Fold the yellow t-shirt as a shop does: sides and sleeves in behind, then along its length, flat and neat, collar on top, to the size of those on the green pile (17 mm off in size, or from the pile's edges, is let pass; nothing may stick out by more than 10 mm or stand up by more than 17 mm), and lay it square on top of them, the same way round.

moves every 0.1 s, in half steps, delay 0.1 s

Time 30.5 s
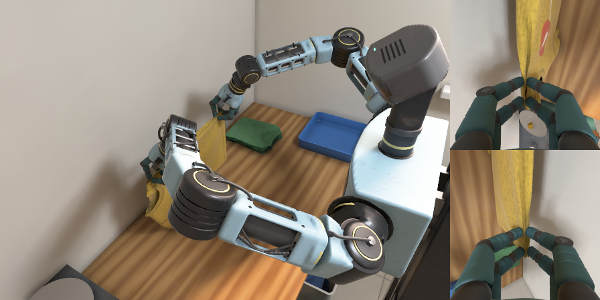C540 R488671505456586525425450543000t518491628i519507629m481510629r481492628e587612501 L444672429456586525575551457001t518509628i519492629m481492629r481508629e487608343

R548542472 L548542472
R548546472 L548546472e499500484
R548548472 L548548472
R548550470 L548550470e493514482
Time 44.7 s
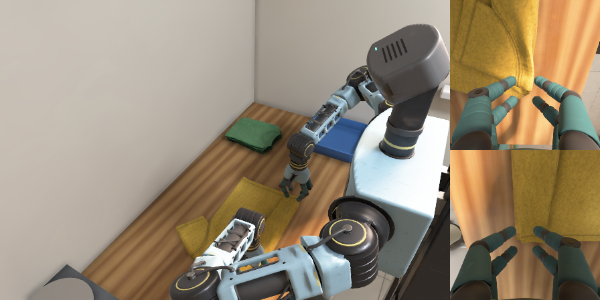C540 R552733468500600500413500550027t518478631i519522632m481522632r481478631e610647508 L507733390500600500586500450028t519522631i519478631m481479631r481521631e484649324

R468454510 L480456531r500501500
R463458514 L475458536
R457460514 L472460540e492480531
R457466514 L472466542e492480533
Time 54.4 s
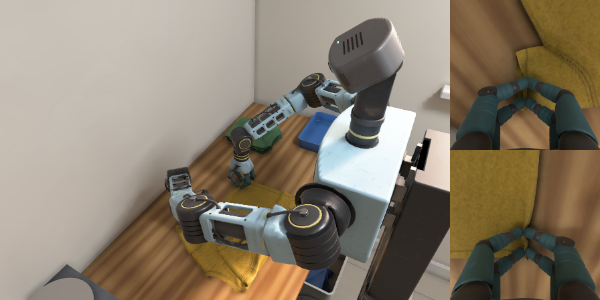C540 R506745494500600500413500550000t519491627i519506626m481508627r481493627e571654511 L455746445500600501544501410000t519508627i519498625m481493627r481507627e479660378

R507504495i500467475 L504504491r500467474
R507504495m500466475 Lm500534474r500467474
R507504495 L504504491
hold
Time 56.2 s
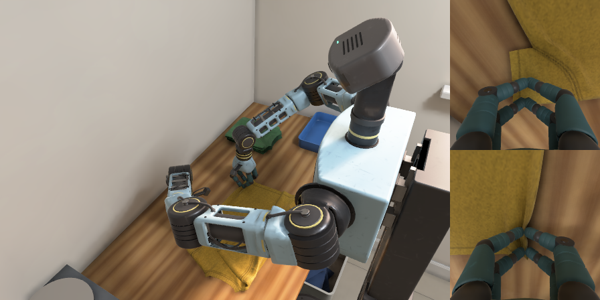C540 R508743492500600500413500550000t519491628i519506627m481507627r481493628e573653512 L458740442500600501544500410000t519508627i519498625m481495627r481505626e475657373

Lt500502503i500495505m500497504r500504504
Lt500498501i500499503m500501502r500500502
Lt500496500i500502501m500503501r500498501
Lt500509500i500488500m500489500r500510500
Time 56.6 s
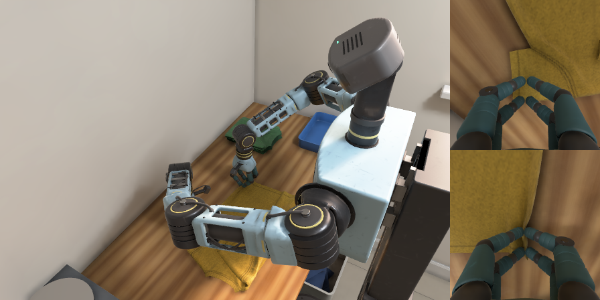C540 R508742492500600500413500550000t519491628i519506627m481507627r481493628e573652512 L458738442500600501544500410000t518510631i519493631m481492631r481509631e474655372

L501500496t500522500i500475500m500476500r500523500
L499500492
hold
L498498489
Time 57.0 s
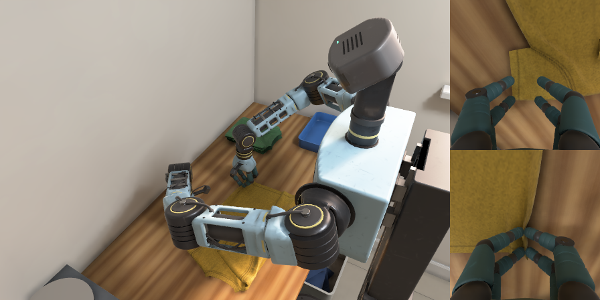C540 R508742492500600500413500550000t519491628i519506627m481507627r481493628e573652512 L458738442500600500544500410039t518528631i519473631m481473631r481527631e474655372

L497498491
L497500491
L499500492
L499500492
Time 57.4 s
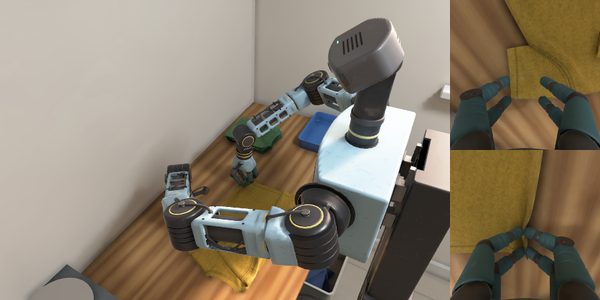C540 R508742492500600500413500550000t519491628i519506627m481507627r481493628e573652512 L457738441500600501544500410046t518531631i519469631m481469631r481531631e473655370

L499500492
L499500494
L501502496
L501502496
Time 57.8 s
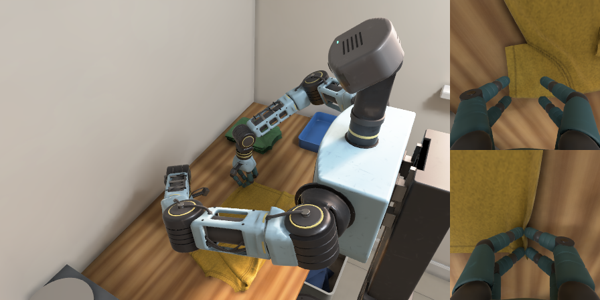C540 R508742492500600500413500550000t519491628i519506627m481507627r481493628e573652512 L457738440500600501544500410046t518531631i519469631m481469631r481531631e473655370

L500504498
L500506498
L500510498
L502512498
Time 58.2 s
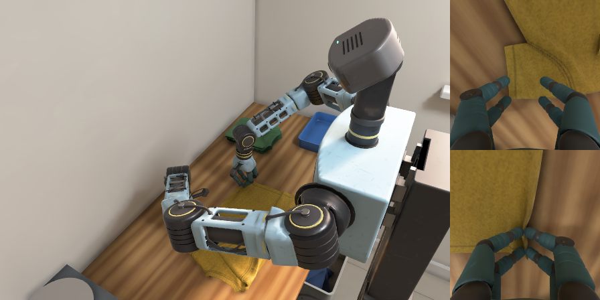C540 R508742492500600500413500550000t519491628i519506627m481507627r481493628e573652512 L457739440500600500544500410046t518531631i519469631m481469631r481531631e473656370

L502514498
L502514498
L501516496
L501514496
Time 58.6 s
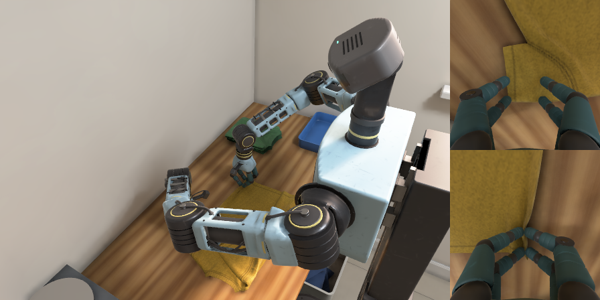C540 R508742492500600500413500550000t519491628i519506627m481507627r481493628e573652512 L457742440500600500544500410046t518531631i519469631m481469631r481531631e474657370

hold
L502504498
hold
hold
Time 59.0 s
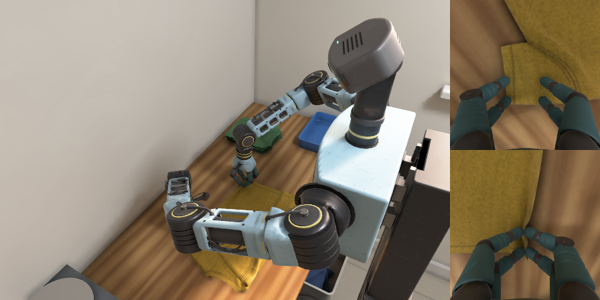C540 R508742492500600500413500550000t519491628i519506627m481507627r481493628e573652512 L457743440500600500544500410046t518531631i519469631m481469631r481531631e475658371

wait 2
L500500498
L500502498
L500504498
hold
L503504496
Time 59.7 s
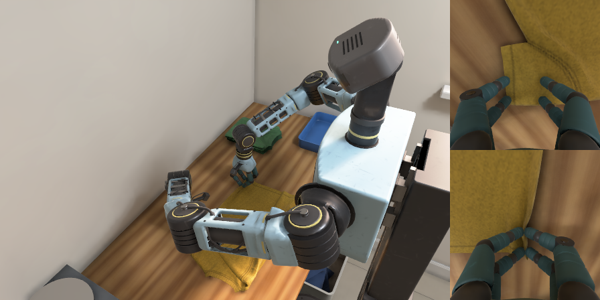C540 R508742492500600500413500550000t519491628i519506627m481507627r481493628e573652512 L457744440500600500544500410046t518531631i519469631m481469631r481531631e475658371

L503504496
hold
hold
L500502498
hold
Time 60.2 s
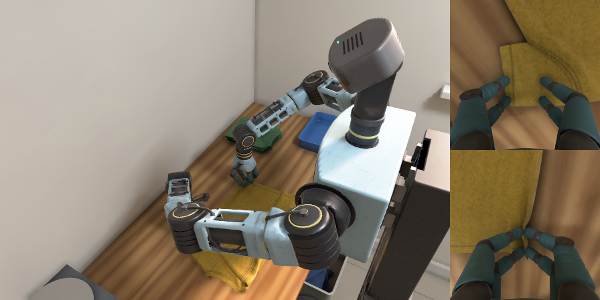C540 R508742492500600500413500550000t519491628i519506627m481507627r481493628e573652512 L457745440500600501544501410046t518531631i519469631m481469631r481531631e475659371

hold
Lt500498500i500502500m500502500r500498500
L503504496t500494499i500510498m500510498r500490498
L503504494t500485496i500523494m500523494r500477494
L503504492t500475491i500538484m500538484r500463484
L503502492t500473489i500537481m500538481r500463481
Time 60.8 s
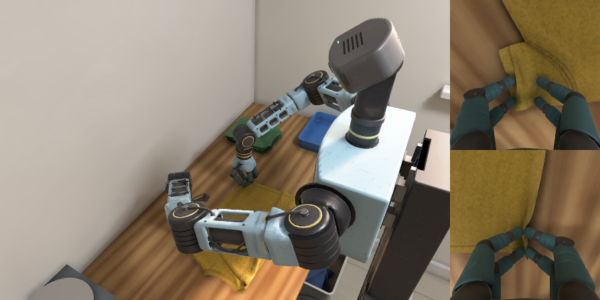C540 R508742492500600500413500550000t519491628i519506627m481507627r481493628e573652512 L457745439500600501544500410023t519521629i519482628m481482628r481518628e475659371

L503500492t500483494i500523489m500523489r500477489
L506500491t500491499i500510497m500514495r500486495
L504502491t500494500i500506499m500510497r500489497
L504504491t500501502i500497503m500500501r500499501
